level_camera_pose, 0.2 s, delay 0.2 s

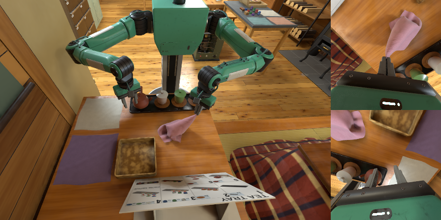R -161 550 509, 1 100 1, -83 1 -55, 46. L 175 574 478, -5 100 -5, -73 0 68, 2. Base. Camera 725, 2 76 65, 100 -2 0
R460637377501600501417501445046 L544644370495600495427500568002 B500500500

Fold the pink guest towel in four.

R459638378500600500417500444046 L552648371498600497428500569004
